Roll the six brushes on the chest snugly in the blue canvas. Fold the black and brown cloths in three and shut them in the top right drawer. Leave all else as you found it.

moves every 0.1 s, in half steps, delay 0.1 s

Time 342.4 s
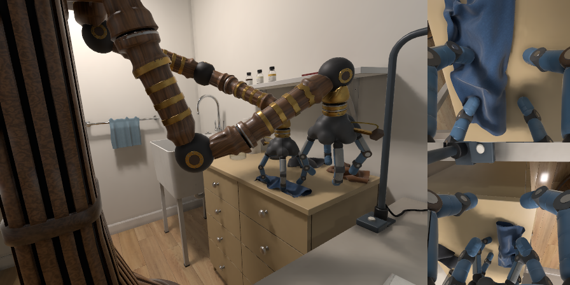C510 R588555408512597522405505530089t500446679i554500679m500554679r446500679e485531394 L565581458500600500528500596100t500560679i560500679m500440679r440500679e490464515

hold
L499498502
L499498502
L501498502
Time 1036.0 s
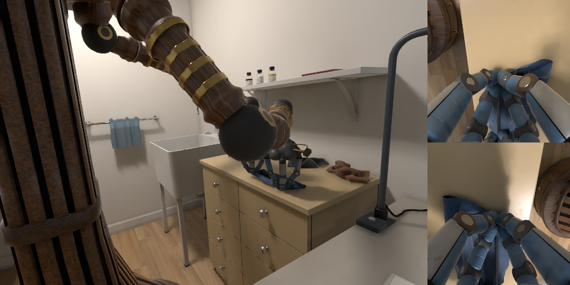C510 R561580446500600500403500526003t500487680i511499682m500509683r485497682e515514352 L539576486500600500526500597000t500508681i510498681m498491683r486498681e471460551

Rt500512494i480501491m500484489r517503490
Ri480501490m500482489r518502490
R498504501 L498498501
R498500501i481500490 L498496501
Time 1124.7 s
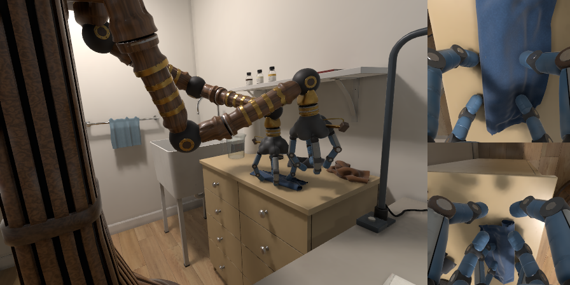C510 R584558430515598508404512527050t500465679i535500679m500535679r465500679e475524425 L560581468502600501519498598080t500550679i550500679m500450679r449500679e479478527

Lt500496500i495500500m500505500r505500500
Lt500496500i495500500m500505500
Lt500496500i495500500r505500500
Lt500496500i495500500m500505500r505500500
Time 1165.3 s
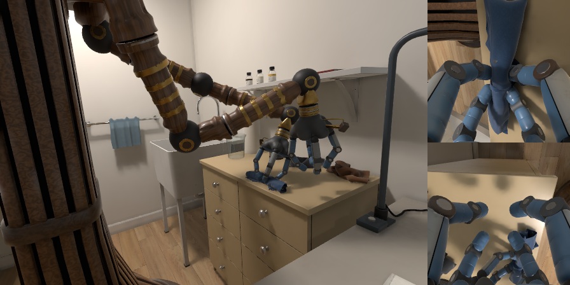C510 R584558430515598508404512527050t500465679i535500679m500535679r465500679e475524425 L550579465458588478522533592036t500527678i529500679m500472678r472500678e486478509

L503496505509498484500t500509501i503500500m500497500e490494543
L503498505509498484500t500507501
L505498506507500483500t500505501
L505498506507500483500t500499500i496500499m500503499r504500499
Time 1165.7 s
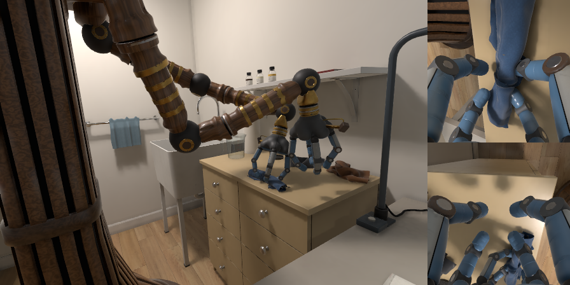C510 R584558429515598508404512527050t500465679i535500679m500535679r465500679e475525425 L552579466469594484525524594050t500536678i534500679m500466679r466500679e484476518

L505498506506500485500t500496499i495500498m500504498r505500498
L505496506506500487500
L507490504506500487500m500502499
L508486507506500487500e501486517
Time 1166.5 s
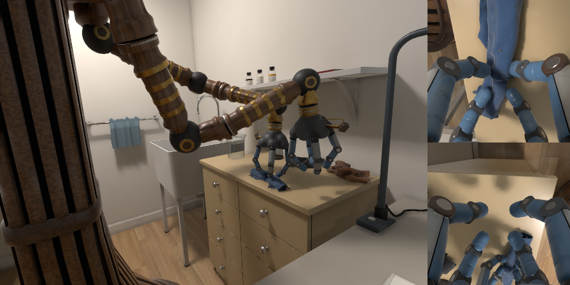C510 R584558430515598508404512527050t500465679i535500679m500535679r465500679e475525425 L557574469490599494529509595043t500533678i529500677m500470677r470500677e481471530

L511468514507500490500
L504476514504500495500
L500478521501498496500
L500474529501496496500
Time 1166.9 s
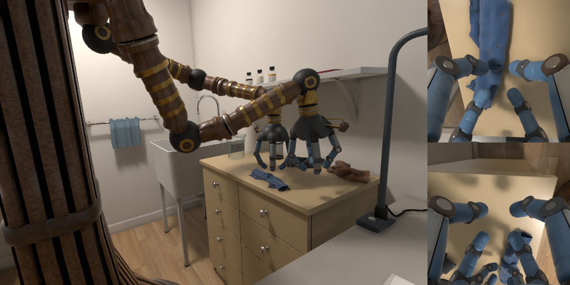C510 R584558430515598508404512527050t500465679i535500679m500535679r465500679e475525425 L560568473497600498529503596048t500534678i534500679m500467679r467500679e480468534

L498474535501496496500e493482525
L498478537501498496500
L499482537503498497500
L499488539
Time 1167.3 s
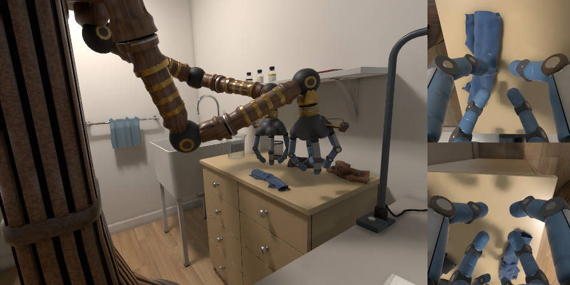C510 R584558430515598508404512527050t500465679i535500679m500535679r465500679e475524425 L560563482500600500526500596048t500534678i534500679m500467679r467500679e478465540

L499492539
L497494539
L497494532
L498496522
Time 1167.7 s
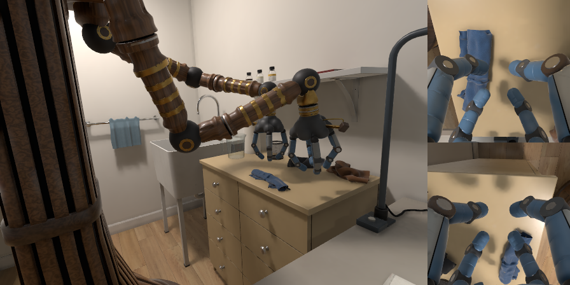C510 R584558430515598508404512527050t500465679i535500679m500535679r465500679e475524425 L560561490500600500526500597048t500534678i534500679m500467679r467500679e475464545

L499498512
hold
hold
hold
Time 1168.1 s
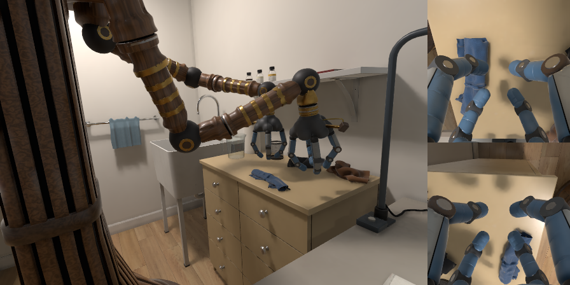C510 R584558430515598508404512527050t500465679i535500679m500535679r465500679e475524425 L560561491500600500526500597048t500534678i534500679m500467679r467500679e474464545

hold
L499498498
L501500498
L501500498
hold
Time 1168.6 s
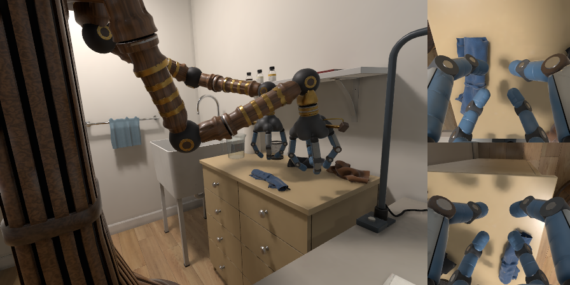C510 R584558430515598508404512527050t500465679i535500679m500535679r465500679e475524425 L560562491500600500526500596048t500534678i534500679m500467679r467500679e475464545

hold
hold
Re506502493
Re509510476
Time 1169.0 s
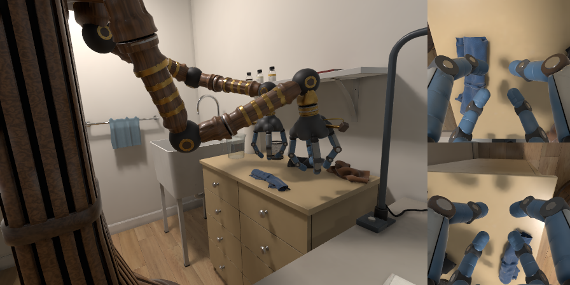C510 R584558430515598508404512527050t500465679i535500679m500535679r465500679e475525424 L560562491500600500526500597048t500534678i534500679m500467679r467500679e475464545

Re511514462
Re512514460
Re513512464
Re512510466
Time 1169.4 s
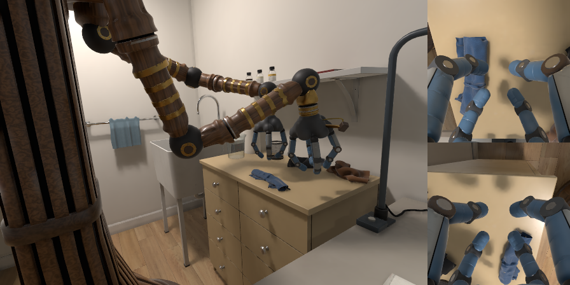C510 R584558430515599508404513527050t500465679i535500679m500535679r465500679e477528415 L560562491500600500526500597048t500534678i534500679m500467679r467500679e475464545

Re511508468
Re511506470
Re512506472
Re512504474
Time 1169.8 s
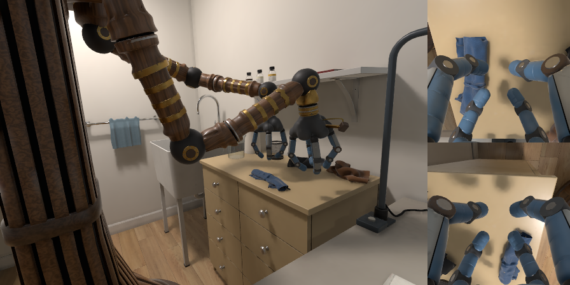C510 R584558430515599508404513527050t500465679i535500679m500535679r465500679e479530408 L560562491500600500526500597048t500534678i534500679m500467679r467500679e475464545

hold
hold
hold
hold
Re507500490
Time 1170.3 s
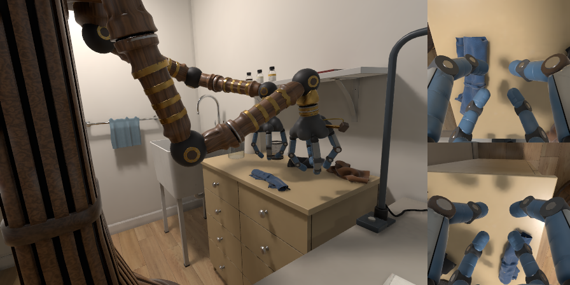C510 R584558430515599508404512527050t500465679i535500679m500535679r465500679e479531406 L560562491500600500526500597048t500534678i534500679m500467679r467500679e475464545

Re510502480
Re511502478
Re512502481
Re512502481
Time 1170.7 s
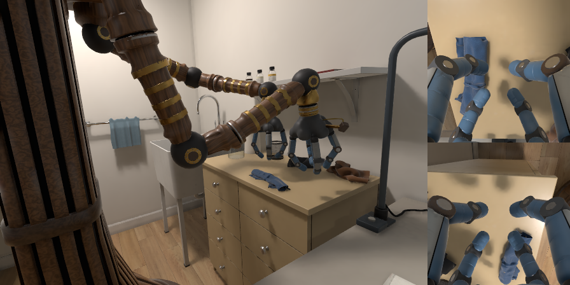C510 R584558430515599508404513527050t500465679i535500679m500535679r465500679e481531401 L560562491500600500526500597048t500534678i534500679m500467679r467500679e475464545

Re512502481
Re512500481
Re509500482
Re511500484
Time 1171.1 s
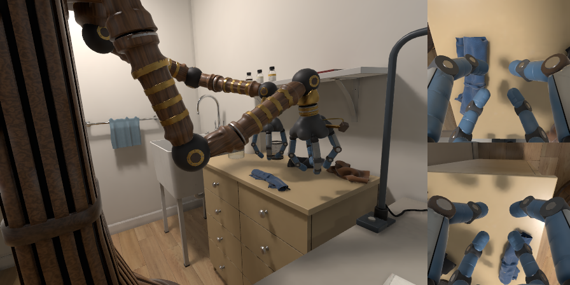C510 R584558430515599508404513527050t500465679i535500679m500535679r465500679e482532396 L561562491500600500526500597048t500534678i534500679m500467679r467500679e475464545

Re511500483
hold
Re511498484
Re513498479
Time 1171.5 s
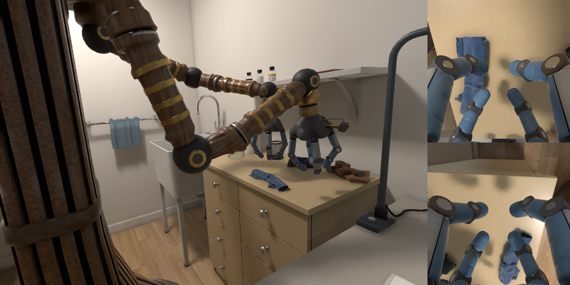C510 R584558430515598508404513526050t500465679i535500679m500535679r465500679e484532392 L561562491500600500526500597048t500534678i534500679m500467679r467500679e475464545

Re512498481
Re511498482
hold
Re513498483
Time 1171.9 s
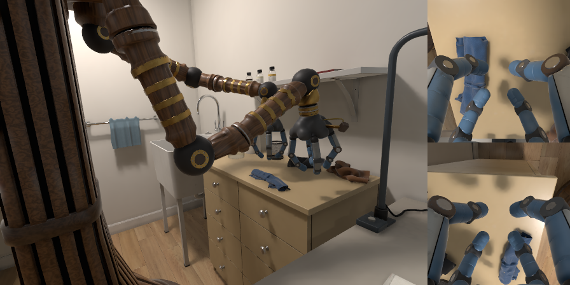C510 R584558429515598508404513527050t500465679i535500679m500535679r465500679e485532388 L561562491500600500526500597048t500534678i534500679m500467679r467500679e475464545

Re514498479
Re514498479
Re514496481
Re514496481
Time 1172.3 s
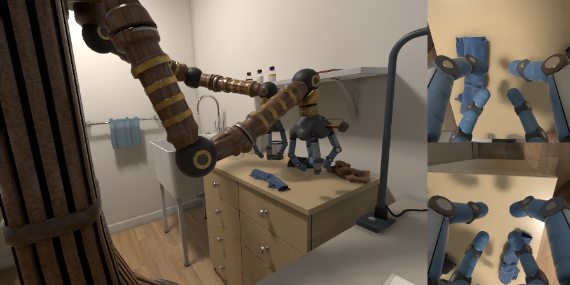C510 R584558430515598508404513527050t500465679i535500679m500535679r465500679e487532384 L561562491500600500526500597048t500534678i534500679m500467679r467500679e475464545

Re514496481
Re514496481
Re514496479
Re515494477
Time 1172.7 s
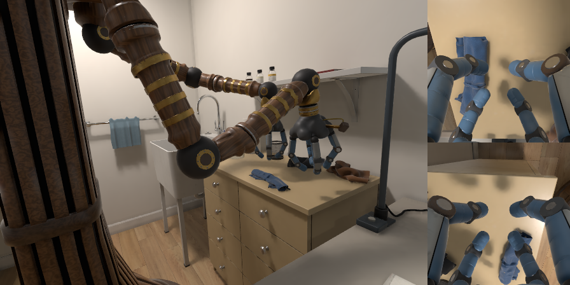C510 R584558430515598508404513527050t500465679i535500679m500535679r465500679e489531379 L561562491500600500526500597048t500534678i534500679m500467679r467500679e475464545

Re517494476
Re517492476
Re518492474
Re521492473
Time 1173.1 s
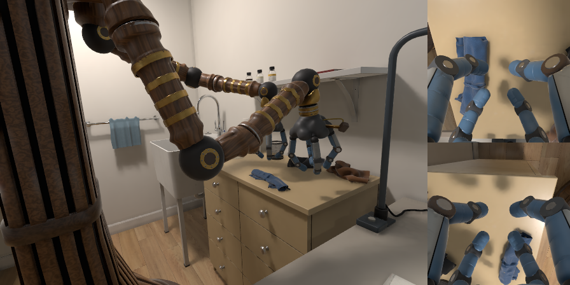C510 R584558430515598508404513527050t500465679i535500679m500535679r465500679e491530374 L561562491500600500526500597048t500534678i534500679m500467679r467500679e475464545

Re521492471
Re521488471
Re522486469
Re525486466
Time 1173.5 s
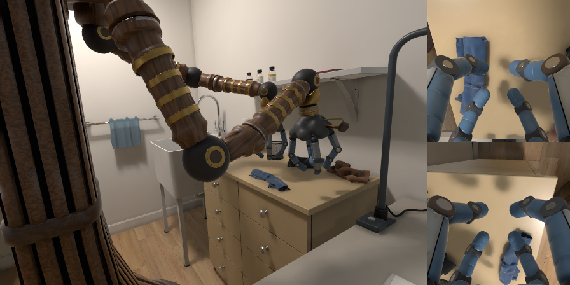C510 R584558430515598508404513527050t500465679i535500679m500534679r465500679e495529367 L561562491500600500526500597048t500534678i534500679m500467679r467500679e475464545

Re527486464
Re529482465
Re530480463
Re530478461
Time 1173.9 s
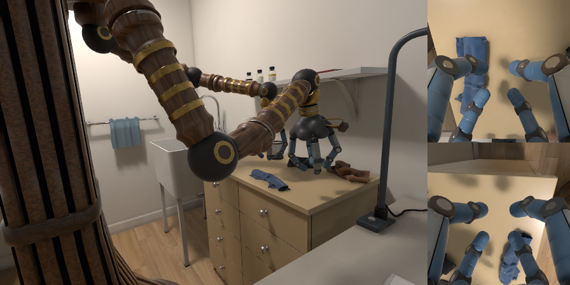C510 R584558430515598508404513527050t500465679i535500679m500534679r465500679e499526360 L561562491500600500526500597048t500534678i534500679m500467679r467500679e475464545

Re533474460
Re535472458
Re537470459
Re537466461
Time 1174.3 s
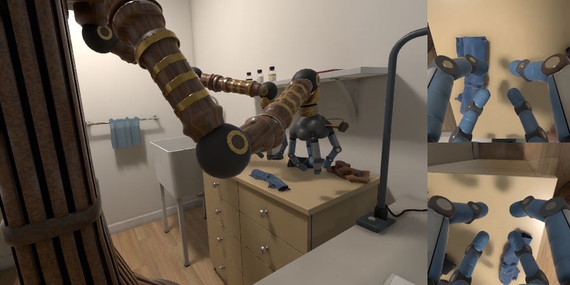C510 R584558430515598508404513527050t500465679i535500679m500534679r465500679e506520350 L561562491500600500526500597048t500534678i534500679m500467679r467500679e475465545

Re537462461
Re538460461
Re537464467
hold
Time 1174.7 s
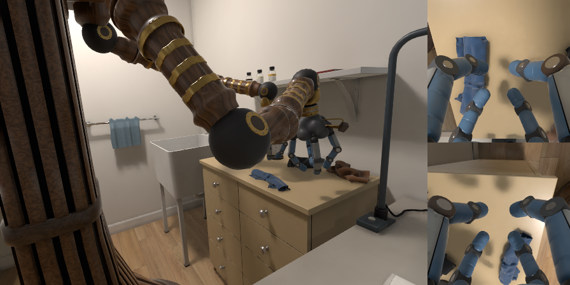C510 R584558430516598508404513527050t500465679i535500679m500534679r465500679e513512342 L561562491500600500526500597048t500534678i534500679m500467679r467500679e475464545

hold
hold
R490498505502500499500t500502500i498500500m500497500r502500500 L491498502501500498500t500499500i498500500m500502500r502500500
R482498511t500507500i493500500m500492500r508500500 L485498500501500496500t500493500i492500500m500507500r508500500
